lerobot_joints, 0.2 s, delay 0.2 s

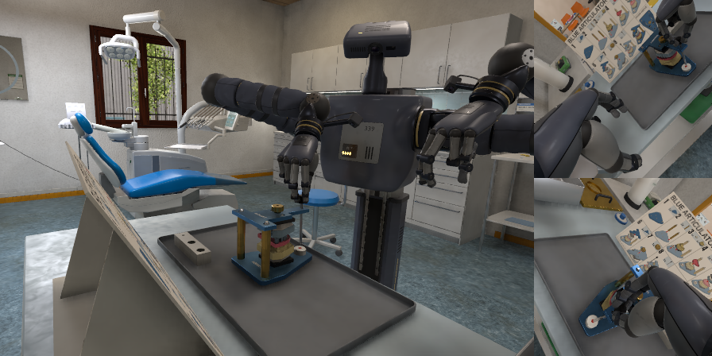R joints 107 23 -97 125 63 -80 93, 439 17 151, 3 3 -100, 97 25 4, 5, tips 15 36 124, 24 53 125, 6 59 125, -10 43 56, -22 42 51. L joints 91 86 -62 133 98 -76 20, 389 279 227, 0 0 -100, -87 50 0, 68, tips 15 -5 125, 24 -88 125, 6 -88 126, -10 -40 66, -22 -39 59. Torso joints 657. Camera 1031 389 330, -76 -61 -20, -63 77 3
{"right_j1.pos": 106.7, "right_j2.pos": 22.8, "right_j3.pos": -96.8, "right_j4.pos": 124.8, "right_j5.pos": 62.8, "right_j6.pos": -79.7, "right_j7.pos": 93.0, "right_grip.pos": 5, "right_thumb_x.pos": 15.4, "right_thumb_y.pos": 36.0, "right_thumb_z.pos": 124.0, "right_index_x.pos": 24.0, "right_index_y.pos": 53.3, "right_index_z.pos": 125.4, "right_middle_x.pos": 5.6, "right_middle_y.pos": 58.6, "right_middle_z.pos": 125.2, "right_ring_x.pos": -10.4, "right_ring_y.pos": 43.0, "right_ring_z.pos": 56.0, "right_little_x.pos": -22.2, "right_little_y.pos": 42.1, "right_little_z.pos": 50.7, "left_j1.pos": 90.8, "left_j2.pos": 86.4, "left_j3.pos": -62.1, "left_j4.pos": 133.0, "left_j5.pos": 97.8, "left_j6.pos": -75.8, "left_j7.pos": 19.7, "left_grip.pos": 71, "left_thumb_x.pos": 14.8, "left_thumb_y.pos": -5.0, "left_thumb_z.pos": 124.5, "left_index_x.pos": 24.0, "left_index_y.pos": -87.7, "left_index_z.pos": 125.4, "left_middle_x.pos": 6.1, "left_middle_y.pos": -87.9, "left_middle_z.pos": 125.6, "left_ring_x.pos": -9.7, "left_ring_y.pos": -40.1, "left_ring_z.pos": 65.8, "left_little_x.pos": -21.6, "left_little_y.pos": -39.3, "left_little_z.pos": 59.3, "t1.pos": 657.5}

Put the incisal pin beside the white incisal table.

{"right_j1.pos": 105.5, "right_j2.pos": 22.6, "right_j3.pos": -97.7, "right_j4.pos": 125.0, "right_j5.pos": 61.1, "right_j6.pos": -79.5, "right_j7.pos": 93.7, "right_grip.pos": 0, "right_thumb_x.pos": 16.1, "right_thumb_y.pos": 46.9, "right_thumb_z.pos": 121.1, "right_index_x.pos": 22.2, "right_index_y.pos": 48.4, "right_index_z.pos": 123.5, "right_middle_x.pos": 5.5, "right_middle_y.pos": 51.7, "right_middle_z.pos": 122.2, "right_ring_x.pos": -10.7, "right_ring_y.pos": 42.6, "right_ring_z.pos": 55.8, "right_little_x.pos": -21.7, "right_little_y.pos": 42.1, "right_little_z.pos": 50.6, "left_j1.pos": 90.7, "left_j2.pos": 86.4, "left_j3.pos": -62.1, "left_j4.pos": 133.0, "left_j5.pos": 97.8, "left_j6.pos": -75.8, "left_j7.pos": 19.7, "left_grip.pos": 71, "left_thumb_x.pos": 14.9, "left_thumb_y.pos": -4.9, "left_thumb_z.pos": 124.5, "left_index_x.pos": 24.0, "left_index_y.pos": -87.9, "left_index_z.pos": 125.4, "left_middle_x.pos": 6.1, "left_middle_y.pos": -88.8, "left_middle_z.pos": 125.6, "left_ring_x.pos": -9.7, "left_ring_y.pos": -40.0, "left_ring_z.pos": 65.7, "left_little_x.pos": -21.4, "left_little_y.pos": -39.3, "left_little_z.pos": 58.7, "t1.pos": 657.5}
